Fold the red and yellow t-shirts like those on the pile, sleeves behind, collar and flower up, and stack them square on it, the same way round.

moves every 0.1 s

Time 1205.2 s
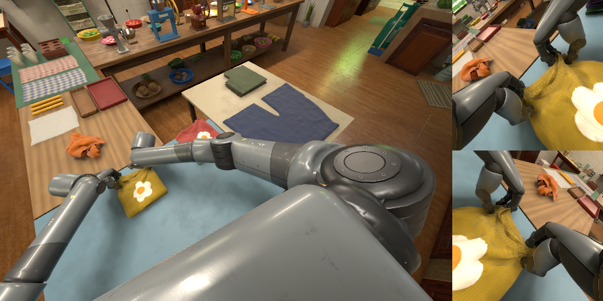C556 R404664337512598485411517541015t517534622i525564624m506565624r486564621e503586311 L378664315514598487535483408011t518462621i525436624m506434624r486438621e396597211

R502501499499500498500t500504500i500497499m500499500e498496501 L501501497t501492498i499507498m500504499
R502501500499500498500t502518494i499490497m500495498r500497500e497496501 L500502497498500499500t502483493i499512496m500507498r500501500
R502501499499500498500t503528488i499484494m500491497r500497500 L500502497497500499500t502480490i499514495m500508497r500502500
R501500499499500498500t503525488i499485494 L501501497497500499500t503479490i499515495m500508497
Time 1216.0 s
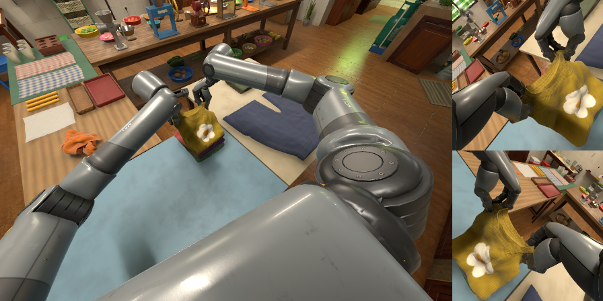C556 R477615390513598484412519543002t517543621i525560624m506562624r487555621e565561336 L449615367515598484533480408002t517458621i525439624m506440624r487445621e413582270

R491514510499500498500 L491514510498500499500
R491514511499499498500 L491514510498499499500
R491513511499499498500 L492514510498499499500
R492514509499500498500 L493514509498500499500
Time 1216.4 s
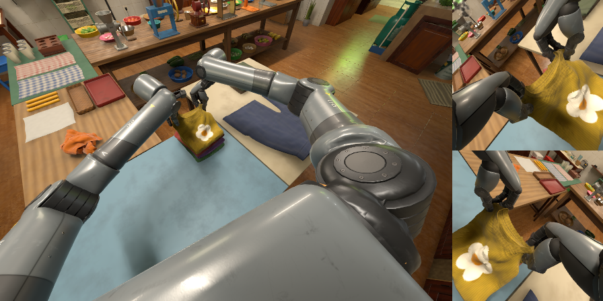C556 R473621395516597482412522542002t517543621i525560624m506562624r487555621e556563338 L445621371516597481534477409002t517458621i525439624m506440624r487445621e416581272

R493514508500500497500 L494514508498500499500
R494514508500500497500 L494514507498499499500
R494514508499500498500 L494514507498499499500
R493513508499500498500 L494514508498500499500
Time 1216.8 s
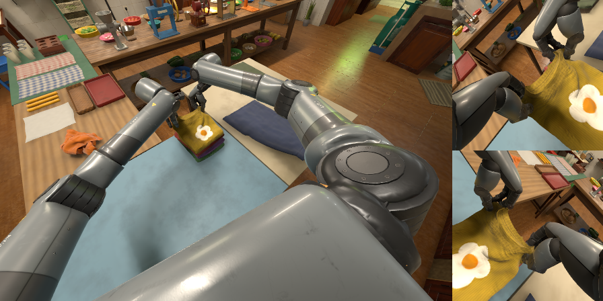C556 R470627398520596481413526541002t517543621i525560624m506562624r487555621e547565338 L442627375518596478534473410002t517458621i525439624m506440624r487445621e419580275

R494512507499500497500 L494513507497500500500
R496508504 L497508504
L498502501500500500500
hold
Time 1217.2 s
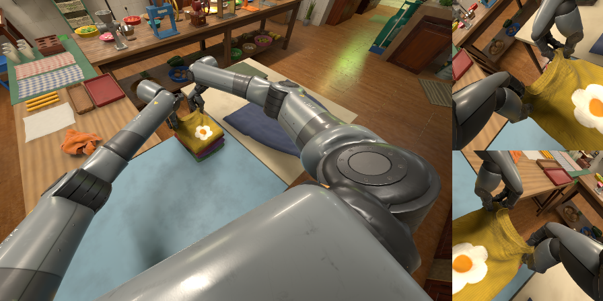C556 R468631400522595480414529541002t517543621i525560624m506562624r487555621e540566338 L441631376518595475534470411002t517458621i525439624m506440624r487445621e422578277

hold
hold
L500500500
hold
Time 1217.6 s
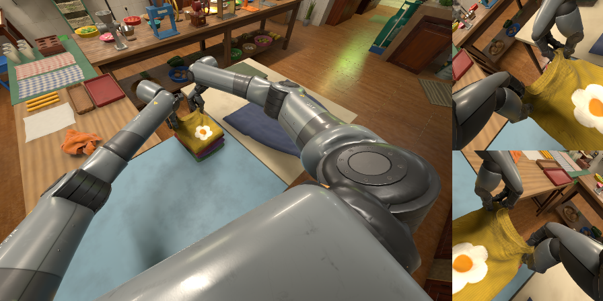C556 R468631400522595480414529541002t517543621i525560624m506562624r487555621e540566338 L441631376519595475534470411002t517458621i525439624m506440624r487445621e422578277

hold
hold
hold
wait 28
R499505502499500499500 L499505501499500500500
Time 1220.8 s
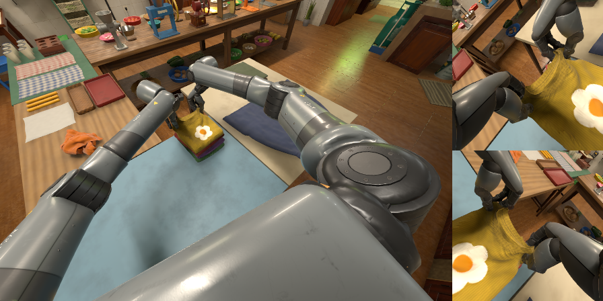C556 R468631400522595480414529541002t517543621i525560624m506562624r487555621e540566338 L441631376519595475534470411002t517458621i525439624m506440624r487445621e422578277

R498510503499500498500 L498510503498500499500
R497512503499500498500 L498513504498500499500
R498512504499500498500 L497513504498501499500
R498512504500500498500 L498512504498501499500
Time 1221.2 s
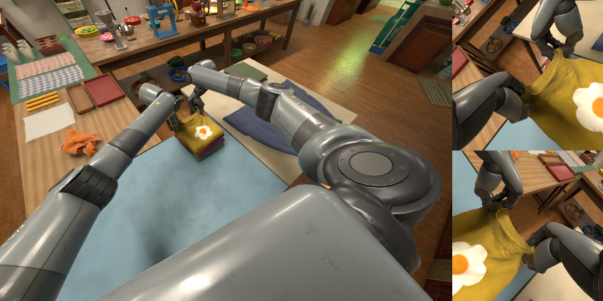C556 R467636402525594478414532541002t517542621i525560624m506562624r487555621e533566337 L440636378520594472533467411002t517458621i525439624m506440624r487445621e426577279

R498511502500500498500 L498510503498500500500
R499506501 L498506501
L499502500
hold
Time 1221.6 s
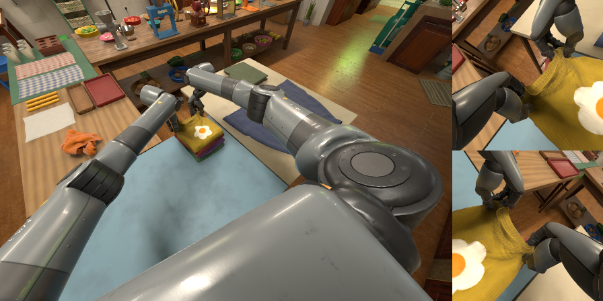C556 R467639402527594478415534541002t517542621i525560624m506562624r487555621e528567335 L439639379520594471533465412002t517458621i525439624m506440624r487445621e429576281

hold
R499500501 L499499501
R498501501500500501500t503522490i499484494m500491497 L499500502501500500500t503478490i499517494m500508497
R498500501t502515494i499488496m500493498r500502500 L499500502t502485494i499513496m500506498r500499500
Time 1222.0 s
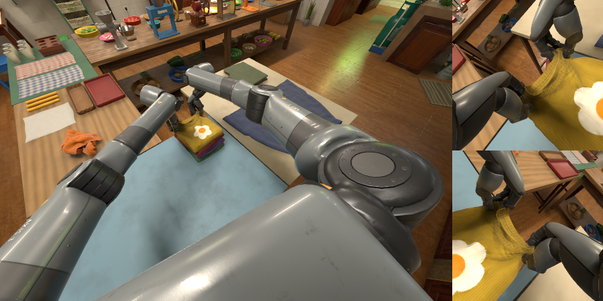C556 R466639403526594478415533541002t517542621i525560624m506562624r487555621e527566335 L439639379520594471533466412002t517458621i525439625m506440624r487445621e430575281

R499500502501500501500t501500500i500496499m500497500r500505500 L499500502501500500500t500499500i500505499m500501500r500495500
R498499502t500487502i500504500m500503500r499508499 L499499502502500501500t500512502i500496500m500496500r499492500
R498500501500500501500t500489502i500502500m500501500r500505500 L499500502502500501500t500510502i500499500m500499500r500495500
R497500501500500502500t499484502i501508501m500506500r499508500 L498500502t500515502i501493500m500493500r499492500
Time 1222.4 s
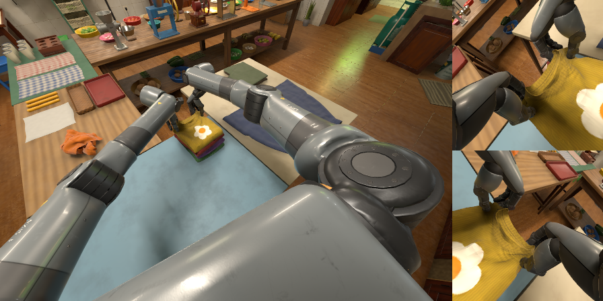C556 R465639404524595479414531541014t517532623i525562624m506563625r486562621e525566335 L438639380519595473533468411014t517468623i525438625m506437625r486438621e429576281

R497500501501500502500t500494501i500503500m500502500r500503500 L499499502501500500500t500506501i500498500m500498500r500497500
R498500501t500493500i501507500m500506500r499507500 L499500502502500501500t500507500i501493500m500493500r499493500
R499499502501500501500t500500499i500501500m500501500r500502500 L499500502502500501500t500501500i500499500m500499500r500498500
R497495503502500504500t500495500i501506500m500506500r499507500 L497496503504500501500t500505500i501494500m500494500r499494500
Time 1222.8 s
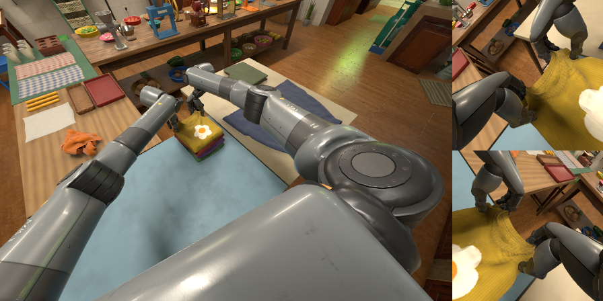C556 R464638404522596480413528541026t517525623i525568625m506568625r486568621e525566335 L438639381518595476533471410026t517475624i525432625m506432625r486432621e429576281

R497492504503500506500t500498500i500502500m500502500r500502500 L496492503506500502500t500501500i500499500m500499500r500498500
R499491505503500507500t500494500i501506500m500506500r500505500 L496490503507500503500t500506500i501494500m500494500r499494500
R499489505503500508500t500498500i500502500m500502500r500501500 L496489502508500503500t500501500i500499500m500499500r500499500
R502482502504500508500t500496500i500503500m500504500r500503500e531499505 L497483498508500502500t500504500i500496500m500496500r500496500e478506487
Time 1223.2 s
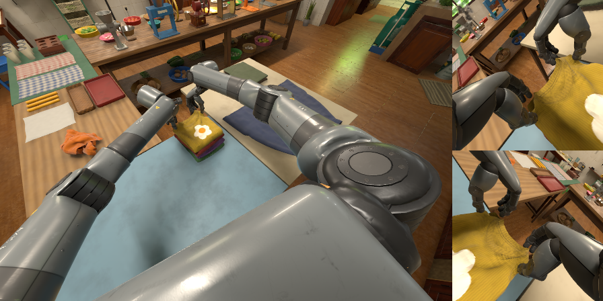C556 R463634407511598485411517542035t517521623i526573625m506573625r485573621e533567336 L436634383514598487534483408034t517478624i526428625m506428625r485428621e424579277

R506475500504500508500t500498500m500502500r500502500e540497504 L499476494508500502500t500501500i500499500m500499500r500499500
R509472498504500508500t500498500i500502500m500502500r500503500e538497503 L500472492508500503500t500503500i500497500m500497500r500497500
R508474498503500508500e532497500 L501474492508500503500
R505484499502500505500r500501500 L500484495
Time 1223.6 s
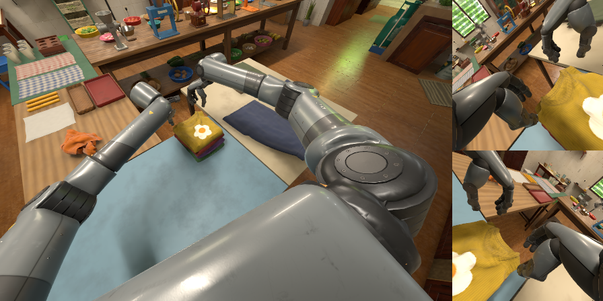C556 R466623407500600491410504543039t517519623i526575625m506575625r485575621e549566338 L435623381510600499535496406039t517481624i526425625m506425625r485425621e414581271

L499495499501500500500
hold
hold
hold
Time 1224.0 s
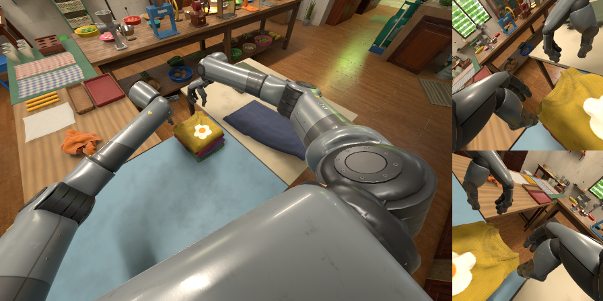C556 R466623406499600491410503543040t517519623i526575625m506575625r485575621e550566338 L435623380510600499535496406040t517481624i526425625m506425625r485425621e413581270

hold
R500499499
R499499499 L500500499
hold
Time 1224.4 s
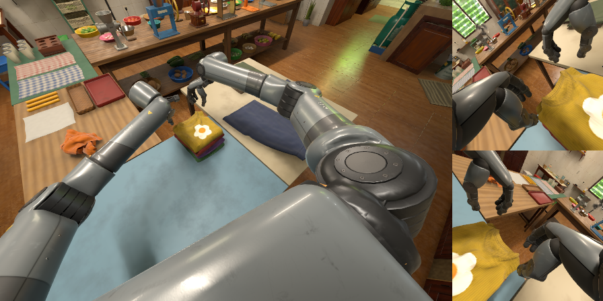C556 R466622406499600491410503543040t517519623i526575625m506575625r485575621e550566338 L435623380510600499535496406040t517481624i526425625m506425625r485425621e413581270

hold
hold
R515492499501503502500t500498500i500502500m500502500r500501500 L510496492504502502500t500502500i500498500m500499500r500499500
R529485498503506503500t500497500r500502500 L520493485507503504500
R535482497504507503500t500496500i500503500m500503500r500503500 L525492482508503505500t500504500i500497500m500497500r500497500
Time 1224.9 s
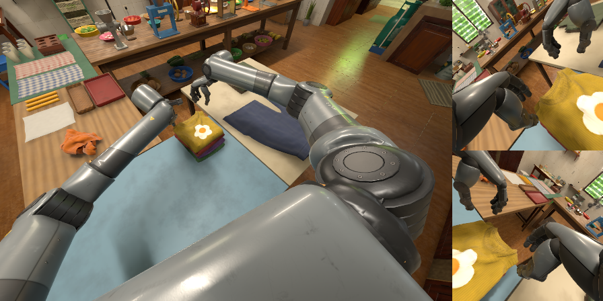C556 R472619406497600493412500547042t517518623i526576625m506576625r485576621e560565336 L439621377507600504533502406042t517482624i526424625m506424625r485424621e412584267

R535482497504506503500t500498500 L526491482508503505500t500502500i500499500m500498500r500498500
R533484498503506503500t500497500i500503500m500503500r500503500 L523492483507503505500t500504500i500497500m500496500r500496500
R532485497503506503500 L523494484507503505500t500502500i500498500m500498500r500498500
R534488491503507502500t500495500i500505500m500505500r500505500 L531500484508504504500t500505500i501495500m500495500r500495500
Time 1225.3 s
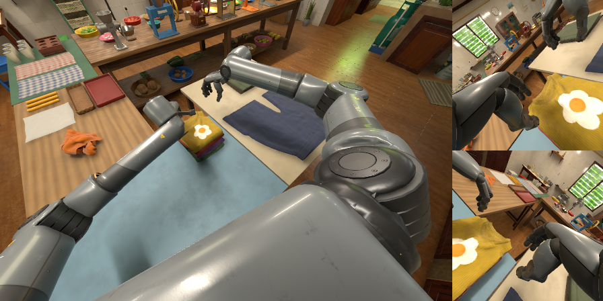C556 R486612405492600500417493555048t517514624i526579625m506580625r485579621e577562332 L450618370499599516528516405049t517486624i526421625m506420625r485420621e410589262

R538491486503508501500t500498500i500502500m500502500r500502500 L539505485509504503500t500502500i500498500m500499500r500498500e507511495
R540492483503508501500t500493500i501506500m500506500r499506500 L544507485509503503500t500507500i501494500m500494500r499494500
R539493483503507501500t500498500i500502500m500502500r500502500e537476475 L544508486508503503500t500502500i500498500m500498500r500498500
R538493483503507501500t500493500i501507500m500507500r499507500e534472473 L543508486508504503500t500507500i501493500m500493500r499493500
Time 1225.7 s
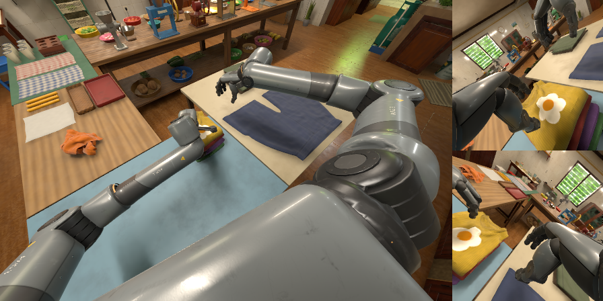C556 R503608399490599506424488564059t516509624i527584625m506585625r484585621e594554322 L468620364495595529521530407059t517491624i527416625m506416625r484416621e415594260

R535494484503507501500t500494500e528470474 L538508487507503503500t500506500i501494500m500494500
R521496490m500505500 L524505492505502502500
R506498497500501500500i500502500r500502500 L508501497r500498500
hold
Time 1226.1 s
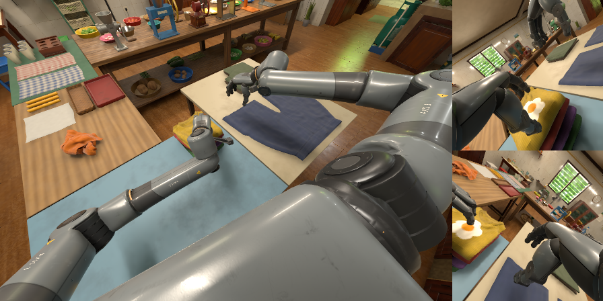C556 R513606395489599510429485569069t516504624i527589625m506590625r484589621e601546315 L479622361493593537517538409070t517496624i527410625m506410625r484411621e419597260

hold
R500500500
hold
Lt505497500i500497500m500499500
